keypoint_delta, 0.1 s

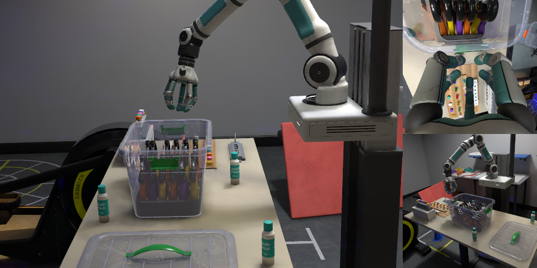R -98 457 2092, -21 94 -27, -56 11 82, 40, tips 0 -28 147, 26 -9 147, 16 22 147, -17 22 146, -27 -9 147. Base. Camera 718, -1 26 97, 100 3 0

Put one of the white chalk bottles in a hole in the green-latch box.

R518547544495485478520502478t500500500i500500500m500500500r500500500l500499500 B500500500
